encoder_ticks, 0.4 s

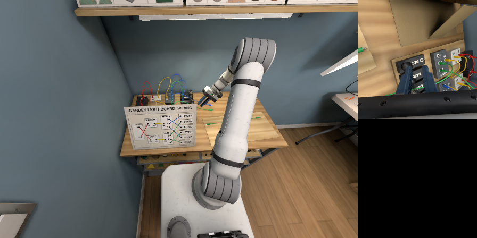R joints 19 42 97 35 69 -35, 560 -48 168, -15 62 -77, 14 78 61, 19. Torso joints 520. Base. Camera -3 144 772, 59 -4 -80, -7 -100 0
2268,2522,3156,2448,2838,1645,19,520,0,0,2048

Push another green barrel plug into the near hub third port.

2350,2567,3146,2456,2916,1904,19,520,0,0,2048
